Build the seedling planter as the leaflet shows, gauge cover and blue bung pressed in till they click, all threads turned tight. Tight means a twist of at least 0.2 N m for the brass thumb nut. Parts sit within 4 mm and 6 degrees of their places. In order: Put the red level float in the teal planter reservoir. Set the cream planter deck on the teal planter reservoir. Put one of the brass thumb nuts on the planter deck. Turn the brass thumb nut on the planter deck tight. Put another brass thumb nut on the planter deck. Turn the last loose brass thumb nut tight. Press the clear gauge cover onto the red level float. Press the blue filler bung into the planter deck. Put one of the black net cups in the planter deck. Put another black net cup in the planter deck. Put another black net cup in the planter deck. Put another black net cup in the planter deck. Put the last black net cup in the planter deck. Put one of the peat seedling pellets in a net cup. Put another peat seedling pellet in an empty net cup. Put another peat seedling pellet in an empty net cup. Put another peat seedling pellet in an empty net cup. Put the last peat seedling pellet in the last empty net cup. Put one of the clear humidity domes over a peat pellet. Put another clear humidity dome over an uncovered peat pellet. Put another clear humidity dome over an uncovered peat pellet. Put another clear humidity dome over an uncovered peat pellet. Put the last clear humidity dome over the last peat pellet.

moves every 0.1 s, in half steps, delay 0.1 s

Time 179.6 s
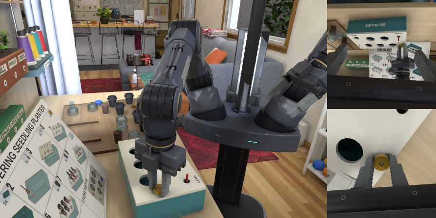C524 R499609356499600500571501429025e517527429 L577568393432573494509500400110e661498456

R503500503500612500500
R503500503500610500500
R503500503500608500500e528506487
R503500503500610500500
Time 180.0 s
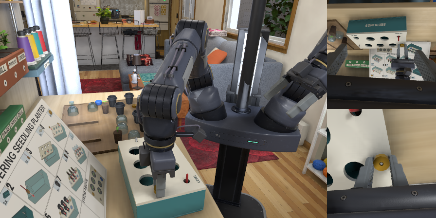C524 R499609356500600501510501401025e520527428 L577568394432573494509500400110e661498456

R503500503500610500500
R503500503500608500500
R503500503500608500500
R503500503500602500510
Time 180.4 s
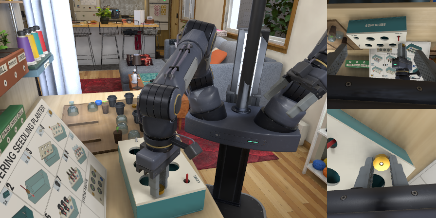C524 R499609356500600501430501429025e527528426 L577568393432573494509500400110e661497456

R503500503500570500500
R503500503500534500500
hold
R501500502500502500500
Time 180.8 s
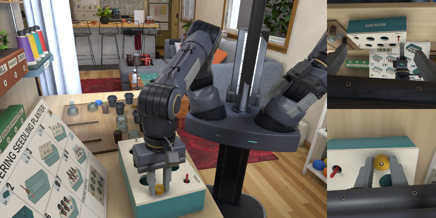C524 R499609356500600500407501463025e529529425 L577568393432573494509500400110e661497456

hold
hold
hold
hold
R500498503500456500500
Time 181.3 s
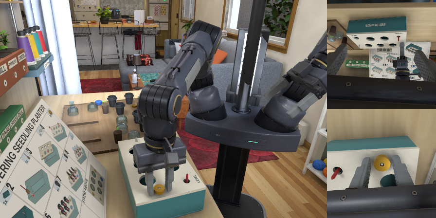C524 R499610356501600501407501464035e529529425 L577568393432573494509500400110e661497456

R500498503500414500500
R500498503500392500500
R500498503500390500500
R500498503500390500500
